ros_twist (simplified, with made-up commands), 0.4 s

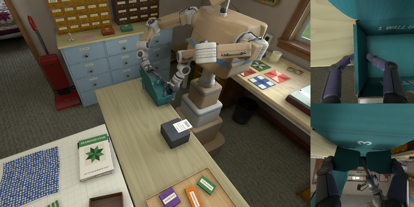R 419 -82 34, 1 85 -53, -100 0 -2, 126, tips 0 -78 144, 0 79 144. L 415 91 26, 46 1 -89, 0 -100 -1, 20, tips 0 18 145, 0 -19 146. Base. Camera 823 787 781, -31 -64 -70, -90 43 0

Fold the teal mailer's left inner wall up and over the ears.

right_twist: {linear: {x: -0.002, y: -0.004, z: 0.001}, angular: {x: 0.00, y: 0.00, z: 0.00}}
right_gripper: {position: 0.121}
right_thumb: {thumb_x: 0.000, thumb_y: 0.011, thumb_z: 0.005}
right_index: {index_x: 0.000, index_y: -0.017, index_z: 0.007}
left_twist: {linear: {x: 0.000, y: 0.000, z: 0.000}, angular: {x: 0.00, y: 0.00, z: 0.00}}
left_gripper: {position: 0.005}
left_thumb: {thumb_x: 0.000, thumb_y: 0.000, thumb_z: 0.000}
left_index: {index_x: 0.000, index_y: 0.000, index_z: 0.000}
cmd_vel: {linear: {x: 0.000, y: 0.000}, angular: {z: 0.000}}
